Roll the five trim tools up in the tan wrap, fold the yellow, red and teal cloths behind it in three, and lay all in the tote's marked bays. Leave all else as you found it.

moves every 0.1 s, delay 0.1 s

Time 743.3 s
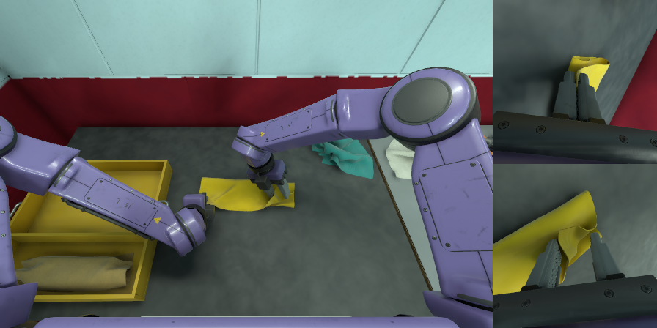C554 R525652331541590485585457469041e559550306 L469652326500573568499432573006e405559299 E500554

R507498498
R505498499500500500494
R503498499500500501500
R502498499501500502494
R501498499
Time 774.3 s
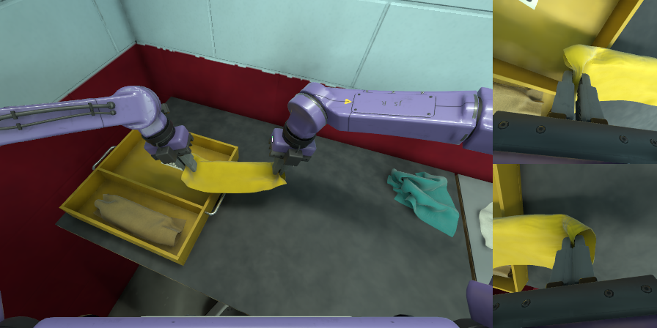C554 R520626335480598500598520500004e601551295 L462626337529596500596471500010e387550283 E500554

R460502521503509497500 L463502535505505504500
R458502522503510497500 L460503537505505505500
R459502521503509498500 L462503536505504504500
R462502519503509498500 L464502534505504504500
R464501518503508498500 L466501532505504504500
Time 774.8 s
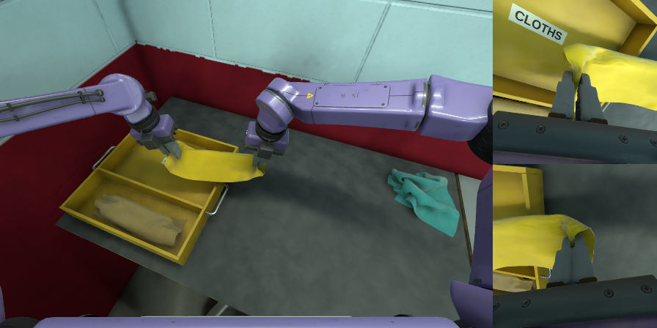C554 R506627342485599506598516489004e587551302 L449627350525597504597476493010e387552283 E500554

R464501518503508497500 L467501531505504504500
R464501518503508497500 L467502531505504504500
R463501519503508498500 L467502532505504504500
R461502520503509498500 L465502533505505504500
R459502521504509498500 L464502535505505504500e505511508
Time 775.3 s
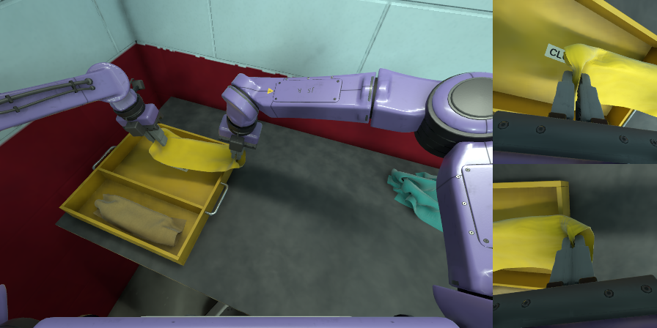C554 R493627349489599510597513480004e570552307 L437627361521597508597480487010e388554285 E500554

R458502522504510497500 L462501537506505504500
R458501521504509497500 L462502536506505504500
R463501518503508497500 L467502531505504504500
R471501514502506498500 L475501524504503503500
R482500509502504499500 L485500515
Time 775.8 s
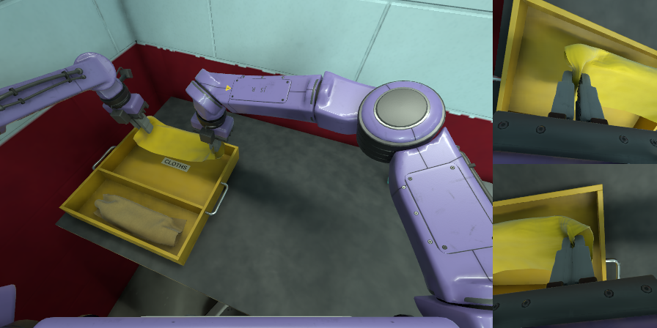C554 R476628358495599516594510468004e549556307 L422628376516598514597487479010e391558289 E500554

hold
hold
L500499501500500501500
hold
L500500500
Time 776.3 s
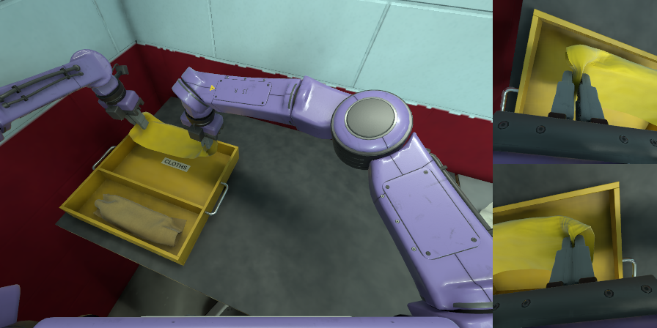C554 R471628360496598518593510465004e543558306 L418628379515598516597489477010e392559290 E500554

R501501500 L500501500
R501507500 L500507500
R501516500 L500515500
R500528501 L501528500
R500538501 L501538501
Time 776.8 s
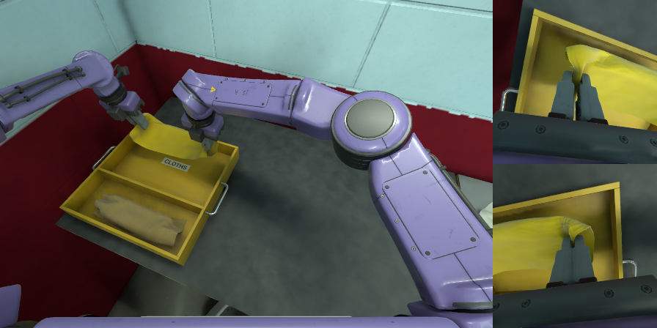C554 R471630360496598518593510465004e543559306 L418630380514598515597489477010e392560291 E500554

R500542501 L501542501
R500541500 L501541500
R500535500 L502535500
R500529500 L502530500
R501524501 L502525500
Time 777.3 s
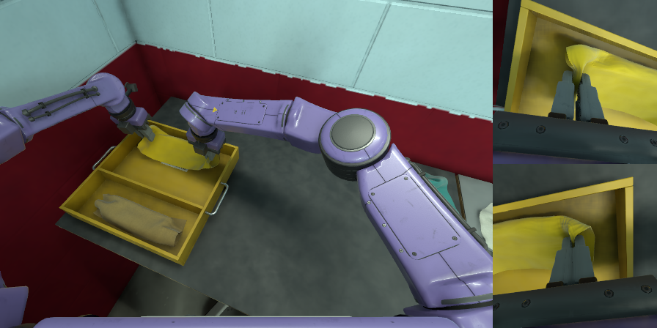C554 R471643360496598517593510465004e541567306 L418643380514598515597489477010e394565293 E500554

R501521501 L502521500
R501516501 L501517500
R501512500 L501512500
R500507500 L501507499
hold
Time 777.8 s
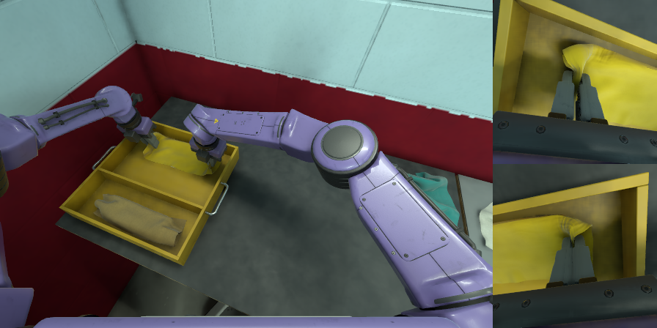C554 R472653361496598518593510465004e540572306 L419653380514598515597489477010e396569295 E500554

hold
hold
hold
R501501500500500500506 L499501501500500500509
R502501499500500500513 L498501501500500500510
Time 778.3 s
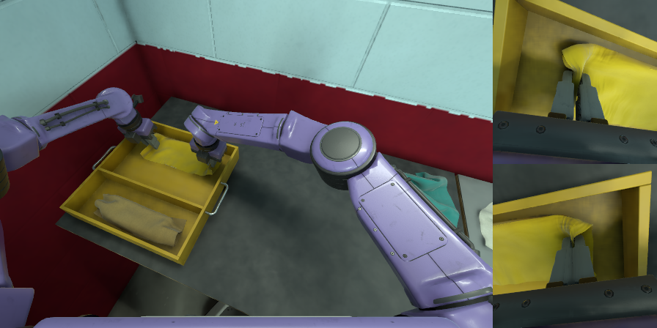C554 R471653361496598518593510465005e540573307 L419654380514598515597489477010e396569295 E500554

R504500499 L496500502500500500507
R506498498500500500509 L495498502500500500508
R507497497 L494497502
R508497497500501500508 L494497502500500500509
R506498497 L495498502
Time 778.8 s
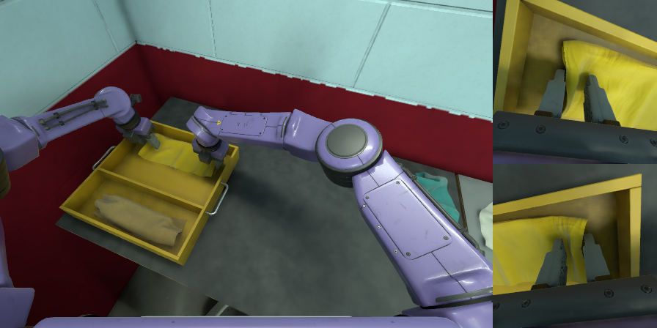C554 R473653360496598518593510465034e542572307 L417653380514598515597489477038e396569295 E500554

R505498498 L496499501
R503499499 L497499501
hold
hold
hold
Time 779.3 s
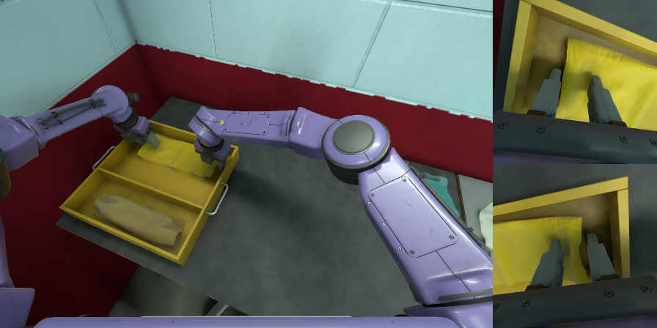C554 R475653360496598518593510464034e544570308 L416653381514598515597489477038e396570295 E500554

hold
R500495499 L500495499
R500490499 L500490499e495498495
R500483499 L500482498
R500477498500500500503 L500476498
R503471494 L500470495
R506466489 L500465491500500500503
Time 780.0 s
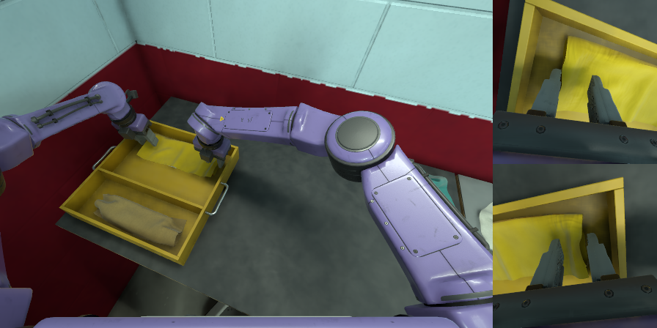C554 R475649359496598518593510464036e545568308 L416649380514598515597489477038e394568294 E500554

R512460482 L501460485
R517456476500499500503 L501456480
R521455472 L502455478
R523457471 L502458477500500500504
R520465474e528469493 L502465480
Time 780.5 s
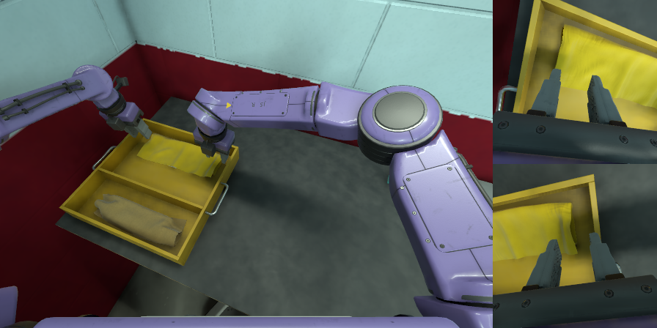C554 R479634353496598518593511465040e554556308 L416634375514598516597490477041e389560287 E500554

R516474480e521476493 L502474484
R510484487 L501484490
R505492493499501500503
hold
hold
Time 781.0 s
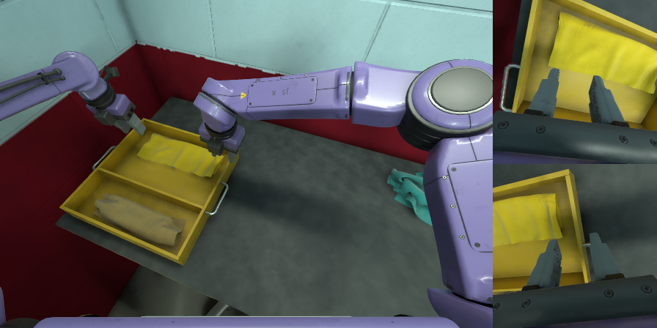C554 R485624346496598518593511465041e562547306 L417624370514598516597490477042e384556282 E500554

hold
hold
hold
B500500496
B500500484
B500500467
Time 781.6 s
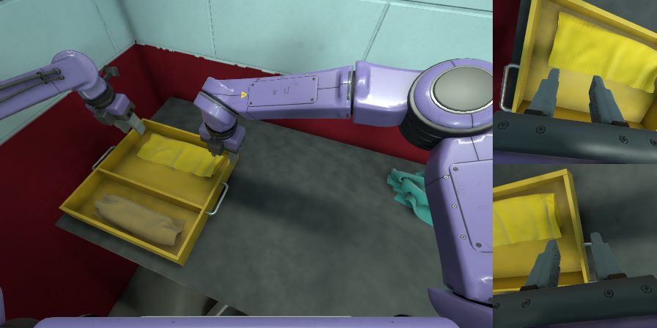C554 R485623345496598518593510464043e562547306 L417623369514598516597489477042e384555281 E500554

R502500501 L502500501 B500500450
R504500501 L504499501 B500500438
B500500431
B500500429
B500500433
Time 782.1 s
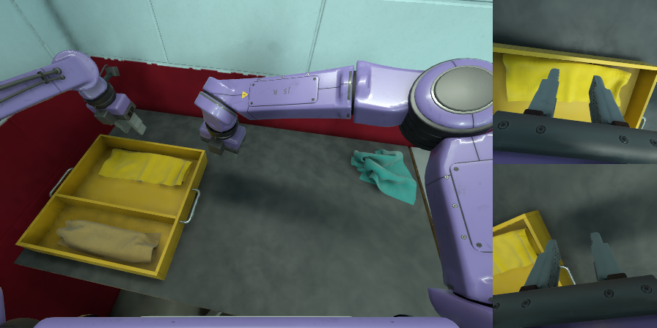C554 R485624345496598518593510464043e560547307 L417623369514598516597489477042e383555278 E500554

L500500500 B500500441
B500500454
L499500500 B500500469
R498500500 L498500499 B500500487
R497500499 L497500498
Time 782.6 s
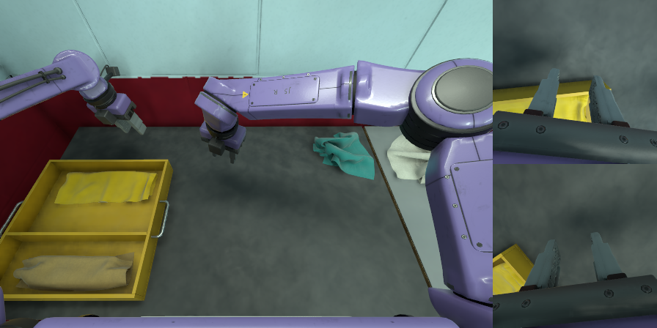C554 R485623345496598518593511464043e562547306 L417623370514598516597490477042e384555281 E500554

L497500498
hold
hold
hold
E498499
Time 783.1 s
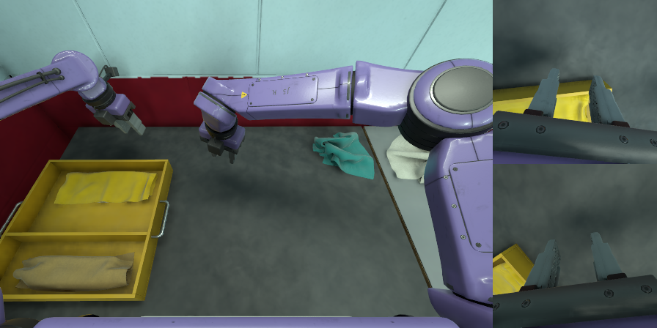C554 R485624345496598518593510464043e563547306 L417623369514598516597489477042e384555282 E500554

E482497
E453493
E418489
E389486
E375484
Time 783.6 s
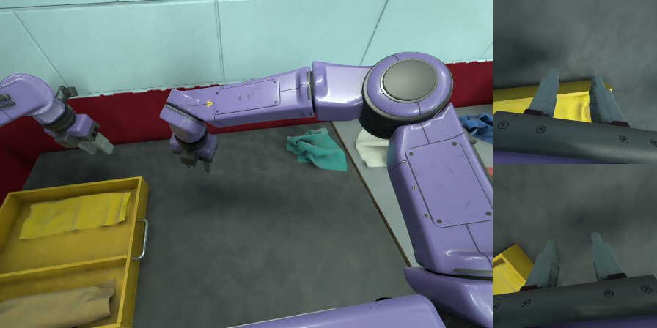C553 R462624339492598516598510484043e546547316 L390624349511598518599489497042e377556256 E488553

E380484
E403487
E439492
hold
hold
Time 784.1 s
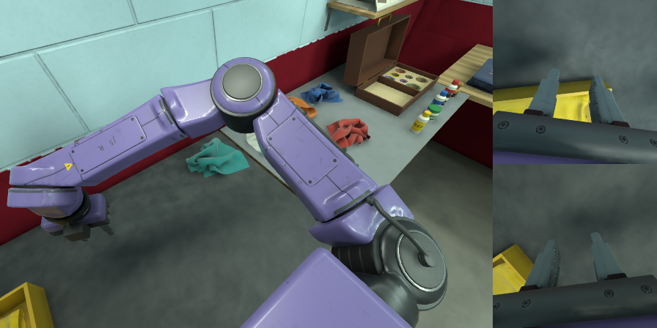C549 R414625305485598510593510535043e498549327 L346625277500598521588489547042e381557190 E458549

hold
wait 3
R502500502500499500500 L501500500500499500500
R505499503500498499500 L502500499500498500500
R510498507501496499500 L505499499500497500500
R516497511501494498500 L507499498500495500500
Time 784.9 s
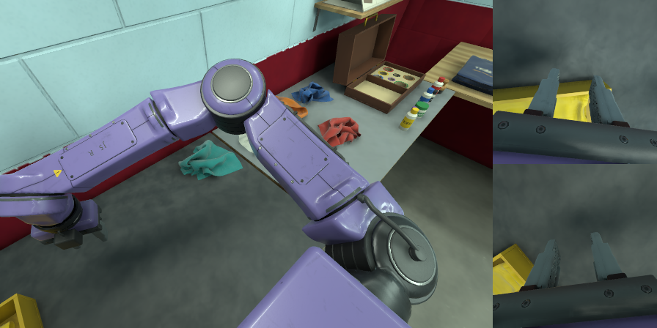C548 R412625303485598510592510538043e496549327 L346625274500598521586489550042e382557188 E457549

R522497515501491498500 L510498497499493500500
R527497519501488497500 L512498497499491500500
R532497523501486496500 L514498496499489499500
R537496526502484496500 L516498496499487499500
R541495529502482495500 L518498495499486499500
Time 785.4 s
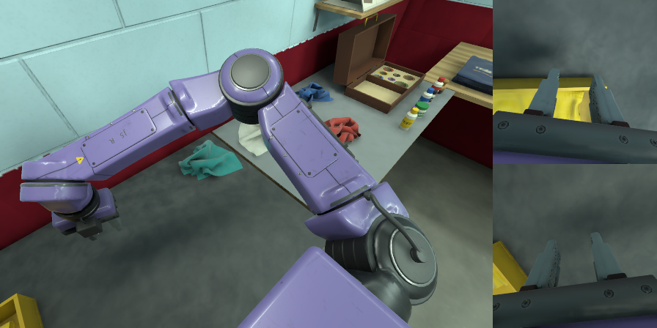C548 R420624309487599510587507549043e504547332 L349625273498598521581490558042e382556185 E457549

R545494531502481495500 L519497495499484499500
R549494534502479494500 L521497494499483499500
R552494536502478494500 L522497494499482499500
R554494537503477494500 L522497494499482499500
R556494538503476493500 L523497493499481499500
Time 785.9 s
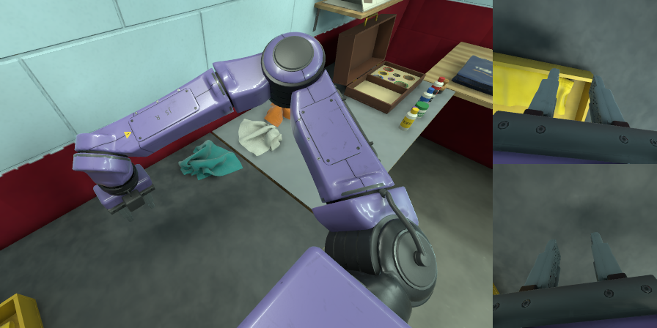C548 R438622321490599510572500570043e520543339 L357624271495598519567489574042e384553182 E457549

R558494540503475493500 L524497493499481499500
R559494541503475493500 L524497493499480499500e503494494
R559495541502475494500 L524497494499480499500
R559495541502475494500 L523497494498480498500
R559496541502476494500 L523497494499481498500
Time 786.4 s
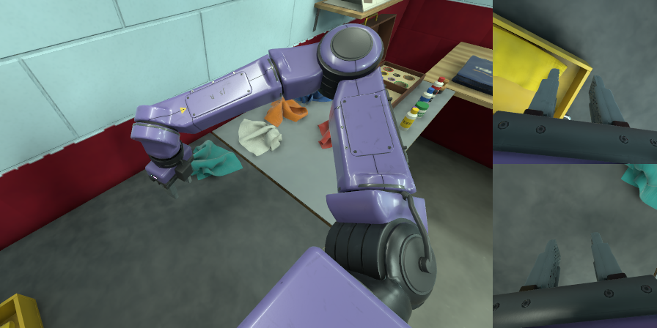C548 R457620335495599511548493587043e542542342 L365623269492598516548490587042e385550179 E457549

R559496541502477494500 L522498494499481498500
R558496539501478494500 L521498495499482499500
R556497538501479495500 L520498495499483499500
R554498537501480495500 L519498496499484498500
R552499535501481496500 L518498497500485498500
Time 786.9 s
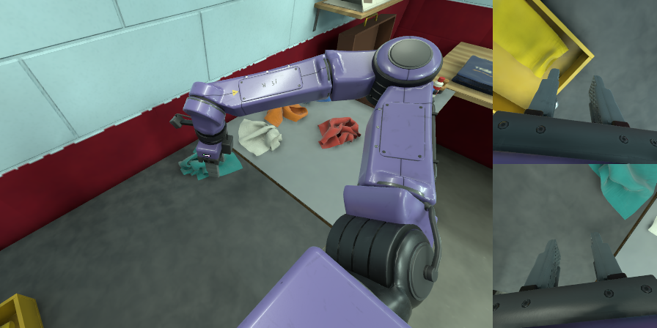C548 R482618353498599512515489598043e565546340 L374622266490599512521490597042e386546179 E457549

R550499534500482496500 L516499498500486498500
R550500533500483496500 L515499498500487499500
R552500533500483496500e536545488 L514499498500486498500
R554501534500482496500e535556487 L515499499500486498500
R557502535499481496500 L515498499500485498500
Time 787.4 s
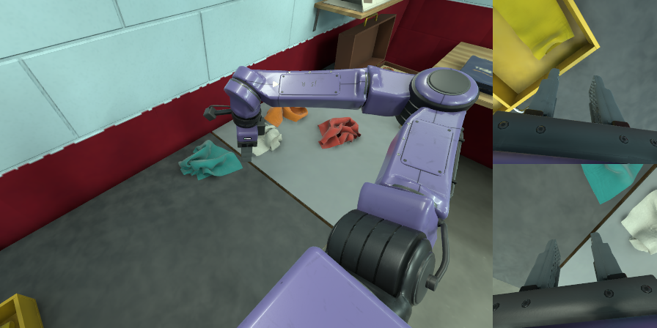C548 R501618366499599512489488599043e582557335 L380622265490599510502490599042e388543179 E457549

R561502536499480496500e527559483 L516499499500485498500
R563502537499479496500e523550480 L515499499501484498500
R566502537500479496500 L515499499501484498500
R567502538500479495500 L515499499501484498500
R568502537500478495500 L515499499501484498500e503493504
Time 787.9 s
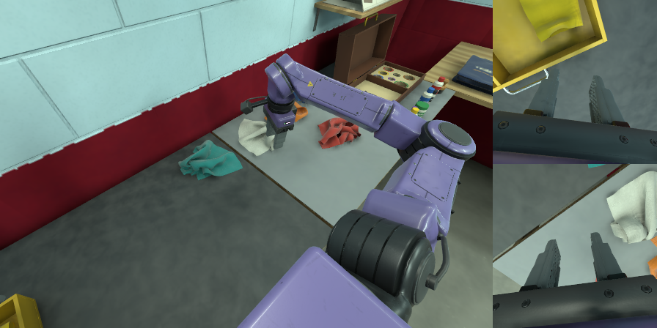C548 R524618379500599510462490592043e593579328 L386621265490599509481489598042e389539181 E457549

R567502537500478495500 L515499499500483498500e503493504
R566502537500477495500 L514499499500483498500
R564502535500478496500 L514499499500484497500
R563502535500478496500 L513499500501484498500
R560502533500479496500 L512500500501485498500
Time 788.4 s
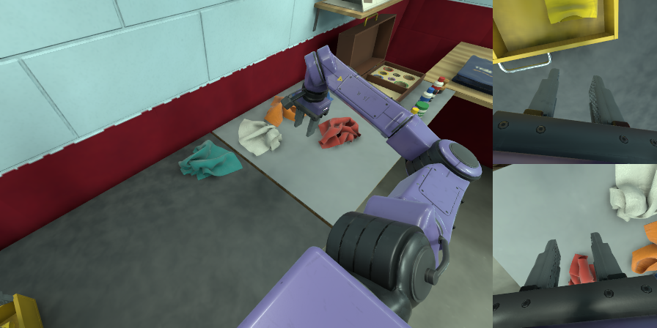C548 R548619394501599510436493576043e597585323 L392621265491599508459489591042e391536182 E457549

R557501531500479496500 L512500500501486498500
R553501529501480496500 L511500500501487498500
R549500526501482497500 L510499500501488498500
R539500521501486497500 L508499500501490499500
R529500516500490498500 L506499500500493499500
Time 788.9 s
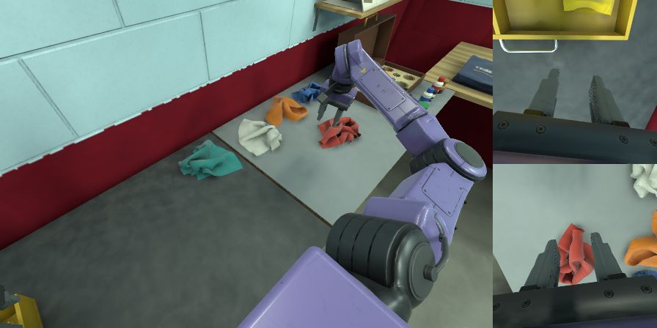C548 R570620405502599511417496556043e597584323 L396621265492599507443489581042e393533184 E457549

R522499511500493498500e500487502 L504500499500495499500
R519500508500495498500e502481501 L503500499500496499500
R515500508501495499500e502477500 L503500499500496499500e501497501
R512499507501496499500e501477500 Le500500501
R509500506501496499500e500479501 L502500500500497500500e500501500
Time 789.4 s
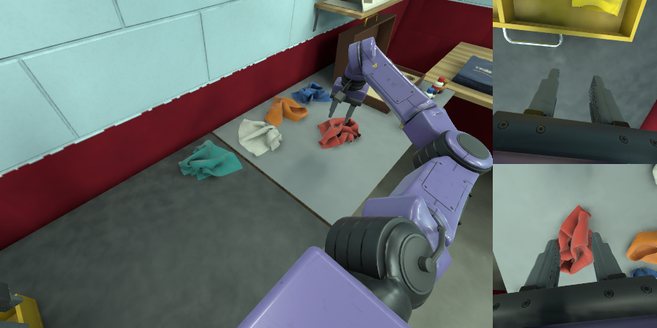C548 R579621410503599511411498546043e597579323 L398621265493599507436490576042e394532185 E457549

R507500505500497499500e499480501 Le500501500
R508501504500497499500e499480501 L501500500500498500500e500501500
R507500504500497500500e498478501 L502500500500498499500e501499500
R508500504500497500500e497477500 L502500500500498499500
R507500504500497500500e495473502
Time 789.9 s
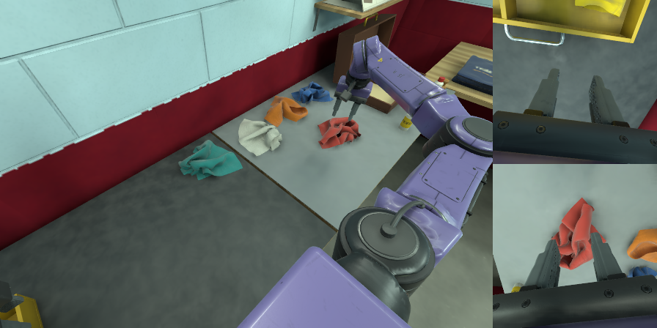C548 R583621412503599511409498542043e597570324 L399620265493599507434490574042e394531185 E457549

R505500504500497499500e493473504 L501500500500498500500
Re495481502
R499499502
hold
hold
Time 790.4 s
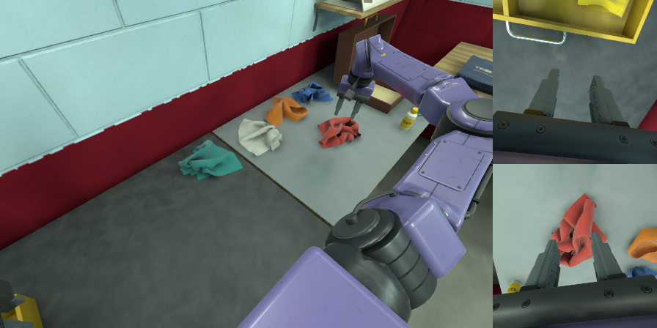C548 R585621414503599511408499539043e595562324 L400620265493600507432490573042e394531185 E457549

hold
hold
R500501500500501500500
R500501500500502500500
R500502500500505501500
R499502500500507501500
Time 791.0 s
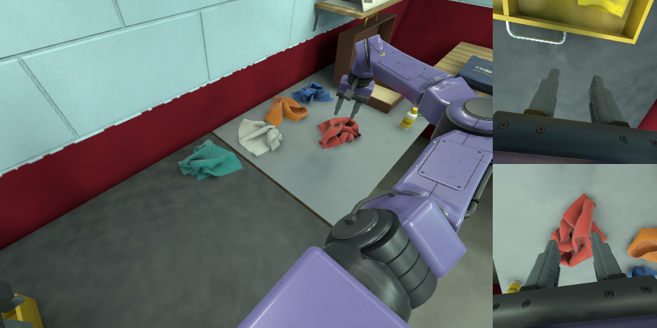C548 R585621414504599511408499540043e595562325 L400620265493600507432490573042e394531185 E457549

R499502499500510501500e501507501
R498503499500512501500
R498503499500515502500
R497504499500517502500e501511502
R497505499499519502500
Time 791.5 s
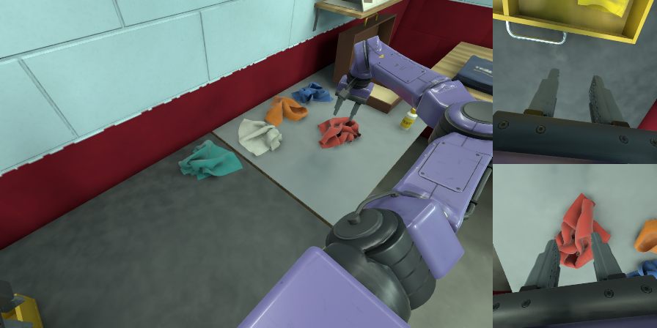C548 R584622414503599511415497553043e595564325 L400620265493600507432490573042e394531185 E457549

R496505499499521502500
R497505500499522502500
R496506499500524503500
R496506499500524503500
R496506499500525503500
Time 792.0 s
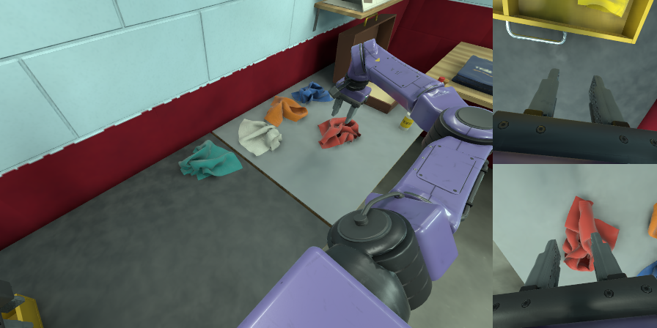C548 R583624413503600509434495575043e595567326 L400621265493600507432490573042e394531185 E457549

R497506499499525503500
R497507499499525503500
R497507499500525502500
R496507499500525502500
R497507499500524502500
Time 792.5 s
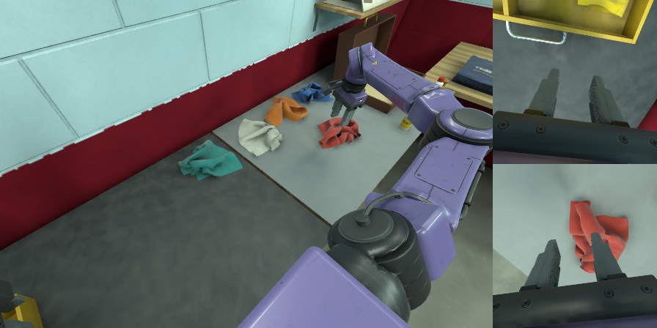C548 R582626413502600507460494592043e595569326 L400621265493600507432490573042e394531185 E457549

R497507499499523502500
R498507500499522502500
R498507500500521502500
R499506500500520502500
R499506499500519501500
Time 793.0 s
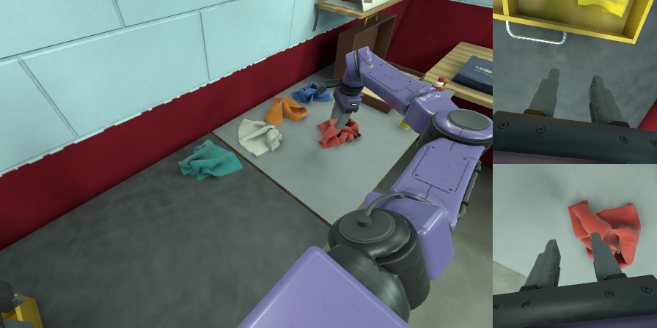C549 R581629413502600506493494600043e594570327 L400620265493600507432490573042e394531185 E457549

R499506499500519501500
R499506500499518501500
R500507500499519501500
R500507500499520501500
R501508500500522501500
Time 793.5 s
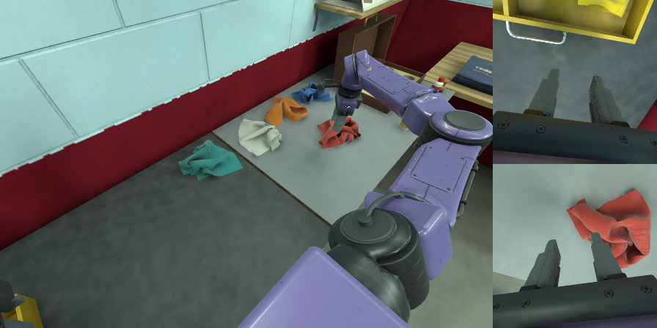C548 R580632413502600505519495598043e594571328 L400620265493600507432490573042e394531185 E457549

R501508500500523501500
R501508500500524501500
R501508499499525501500
R501508499499526501500
R501508500499527501500
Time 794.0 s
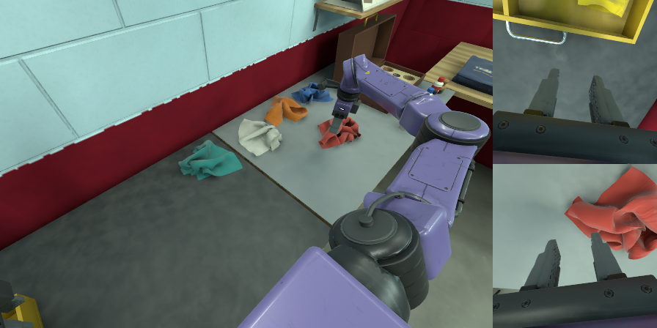C548 R581635413502600504549496587043e593572328 L400620265493600507432490573042e394531185 E457549

R500509500499527501500
R500509500499527501500
R500509500499526501500
R501508500499525501500
R501508500500524501500
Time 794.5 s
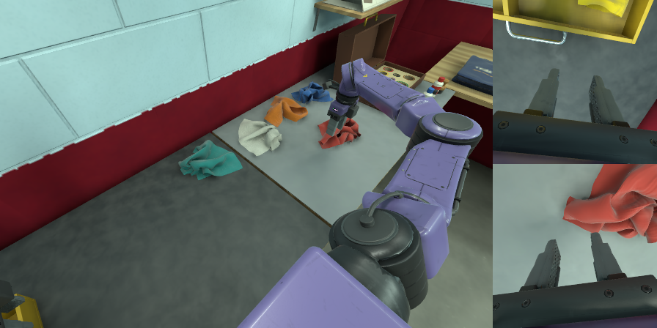C548 R581639413501600501577498564043e592573329 L400620265493600507432490573042e394531185 E457549

R501507500500523501500
R501507500500521501500
R501506500499520501500
R500506499499518501500
R500505500499516500500
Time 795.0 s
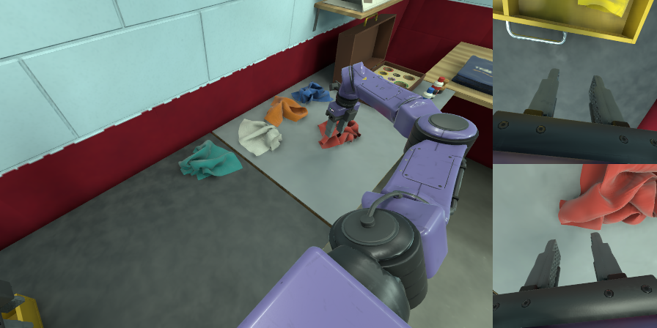C548 R581641413501600501591499541043e591574330 L400620265493600507432490573042e394531185 E457549

R500504500500513500500
R500503500500511500500
R500503500500508500500
R500502500500505500500
R500501500500503500500
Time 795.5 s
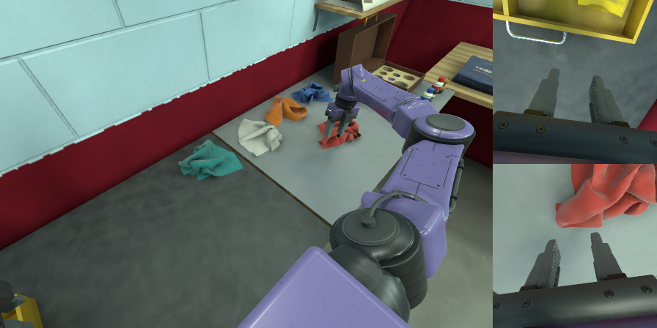C548 R581643413500600500597500523043e591574330 L400620265493600507432490573042e394531185 E457549

hold
hold
hold
R501503498
R502507497500501500500
R504514495
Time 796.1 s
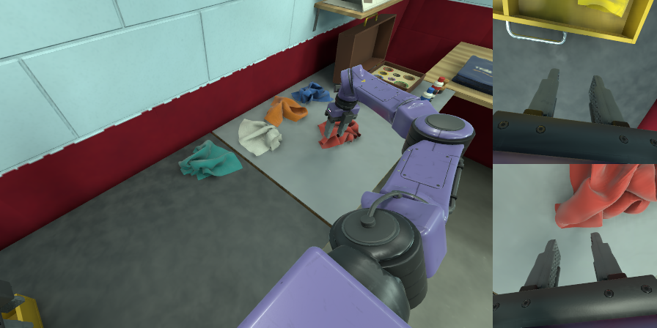C548 R581643413500600500598500521043e591575330 L400620265493600507432490573042e394531185 E457549

R504520494500502500500
R504524494
R503526494
R502526497
R501525500
